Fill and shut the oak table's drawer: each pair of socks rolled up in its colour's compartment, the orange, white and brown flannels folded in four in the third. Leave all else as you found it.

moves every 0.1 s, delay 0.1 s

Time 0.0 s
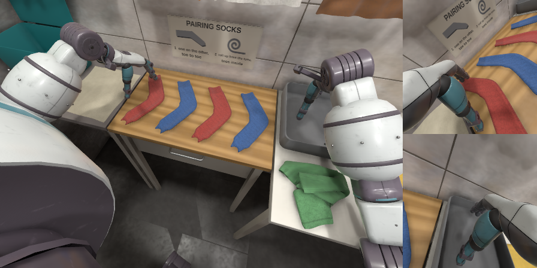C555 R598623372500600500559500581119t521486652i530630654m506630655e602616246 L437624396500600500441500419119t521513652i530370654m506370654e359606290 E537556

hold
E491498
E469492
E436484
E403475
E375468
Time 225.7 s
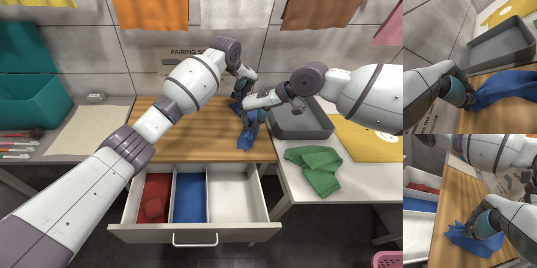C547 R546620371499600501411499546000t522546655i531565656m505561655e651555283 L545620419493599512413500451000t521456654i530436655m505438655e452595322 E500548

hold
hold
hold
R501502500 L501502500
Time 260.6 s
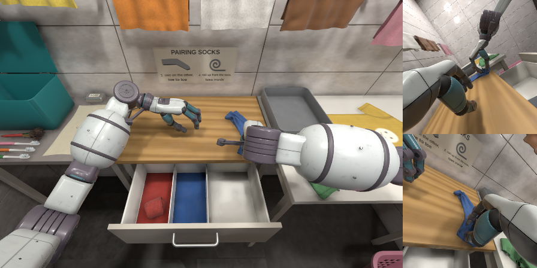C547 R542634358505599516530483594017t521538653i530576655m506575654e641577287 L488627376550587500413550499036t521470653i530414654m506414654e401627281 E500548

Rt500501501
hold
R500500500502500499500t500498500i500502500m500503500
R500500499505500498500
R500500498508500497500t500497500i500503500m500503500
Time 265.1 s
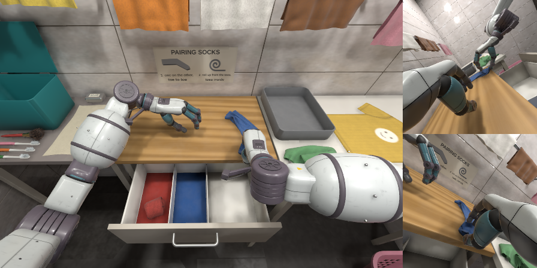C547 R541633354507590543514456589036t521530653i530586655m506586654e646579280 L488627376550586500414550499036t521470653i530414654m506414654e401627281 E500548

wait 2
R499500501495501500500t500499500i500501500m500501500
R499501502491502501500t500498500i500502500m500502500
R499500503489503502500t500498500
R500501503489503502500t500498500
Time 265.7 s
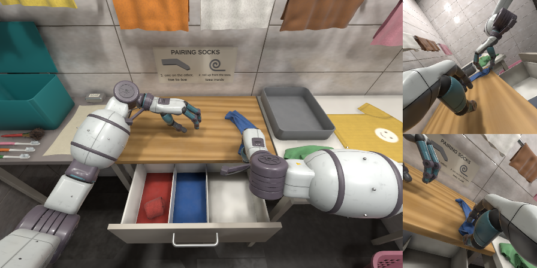C547 R541634354506594534517466592039t521529653i530588655m506588654e645578282 L488627376550587500413550499036t521470653i530414654m506414654e401627281 E500548

R500499503489503502500t500498500i500501500m500501500e497492509
R500500502489503502500m500501500
R500500503488503503500
R500501504486503503500i500501500m500501500
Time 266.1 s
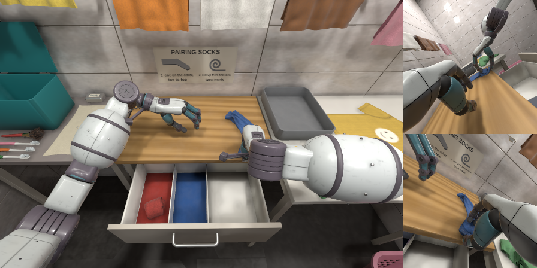C547 R541634354504598518522482596042t521527653i530589655m506589655e644575285 L488627376550587500413550499036t521470653i530414654m506414654e401627281 E500548

R501501505486502503500
R501501504486502503500t500499500i500501500m500501500
R502501505486502504500e498492506
R501501505487502504500e498492507
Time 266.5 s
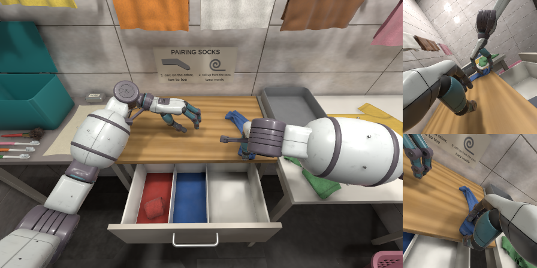C547 R541635355499600497526503597043t521526653i530590655m506590655e643573288 L488627376550587500413550499036t521470653i530414654m506414654e401627281 E500548

R500501503492502502500
hold
R500500500499500500500
Rm500501500
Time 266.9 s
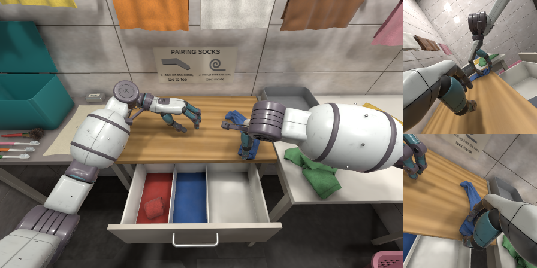C547 R541634355497599490527510596043t521526653i530590655m506590654e642571289 L488627376550587500413550499036t521470653i530414654m506414654e401627281 E500548

Ri499501500
hold
hold
R501501501498500501500t501502500i500499500m500499500
R501501503497500501500t501503500
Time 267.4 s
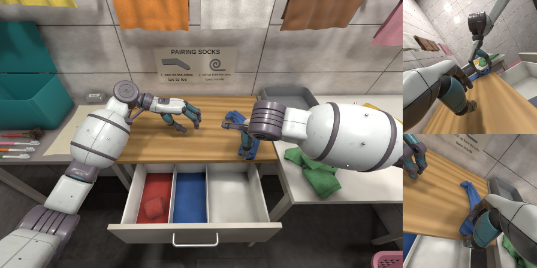C547 R541634356497599489527512596043t521526653i529590655m506590654e642571289 L488627376550586500414550499036t521470653i530414654m506414654e401627281 E500548

R501500504496500501500t501507499i500496499m500498500
R501500503495500502500t500502500i500498500m500498500
R501500504495500502500t500503500i500496500m500496500
R502500504495500501500t500502501m500496501
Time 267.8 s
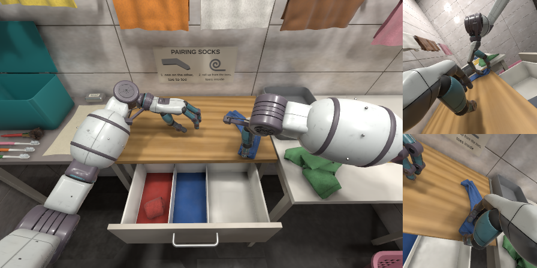C547 R541634357495598483527518595035t522530653i529586654m506586654e642571290 L488627376550587500413550499036t521470653i530414654m506414654e401627281 E500548

R501501503495500501500t500503500i500497500m500496500
R501501503495500501500i500499500m500500501
R501501503497500501500t500507498i500496499m500499499
R501501503t499502500i500499500m500498500
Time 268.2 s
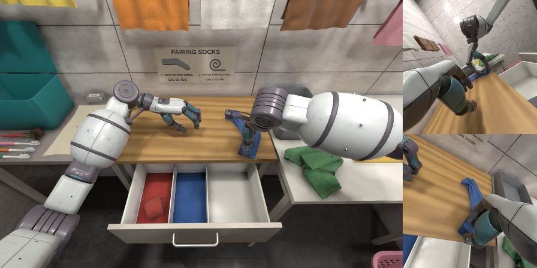C547 R542634358494597476526524593028t522534653i529582654m506583654e641570291 L488627376550587500413550499036t521470653i530414654m506414654e401627281 E500548

R501501503499500500500t499503501i500498501m500496501
R501501503m500497501
R501502503t500503501i500498501m500496501
R501502503t500505499i500496500m500495500
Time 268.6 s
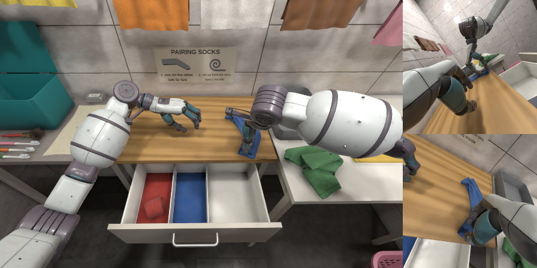C547 R542634359494597476526525593020t521537654i529578654m506578654e641570292 L488627376550587500413550499036t521470653i530414654m506414654e401627281 E500548

R500502501504500499500t500504499i500496500
R500502499509500498500t500505499i500499500m500499500
R500502497513500497500t500500501m500499500
R499502497512500497500t500499500e503502495
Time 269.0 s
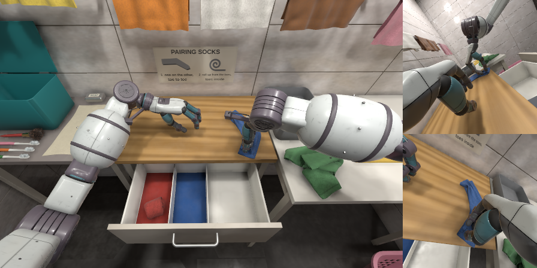C547 R542634360496599486527514595012t521542653i529574654m506574654e642571290 L488627376550586500414550499036t521470653i530414654m506414654e401627281 E500548

R499502498508500498500t501504499i500497500m500498500
Rt500501500i501501501m500500501
Rt500502500m500501500
Rt500499500i500500501
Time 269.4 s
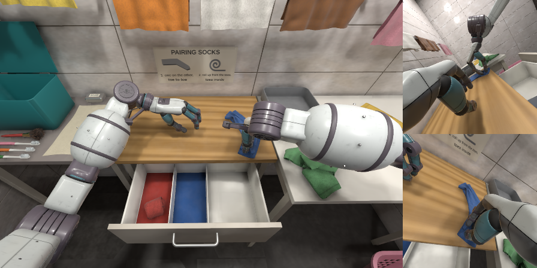C547 R542635360498600493527507596010t522543653i530574654m506573654e642572289 L488627376550587500413550499036t521470653i530414654m506414654e401627281 E500548

R499501499t500499500
R499501495500498500500m500501501
R498501490501496500500
R498502487501495500500
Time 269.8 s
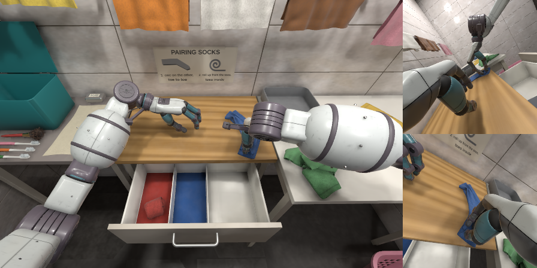C547 R542635358498600494524506597011t521542653i530574655m506574654e643572288 L488627376550586500414550499036t521470653i530414654m506414654e401627281 E500548

R498502487501495500500i500500499
R499502489500496500500
R499502491499496500500
R498501492498496500500i501501500
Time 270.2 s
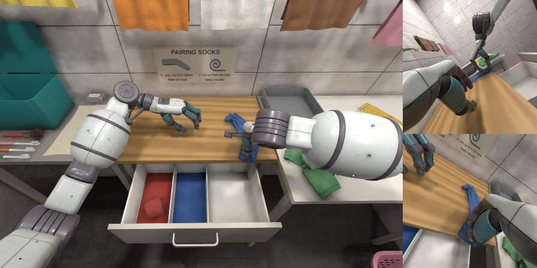C547 R541635353499600495518505598011t521542653i530574654m506574654e645572286 L488627376550586500414550499036t521470653i530414654m506414654e401627281 E500548

R498501492498496500500
R499501492498497500500
R499501492498497501500
R499502493497496501500
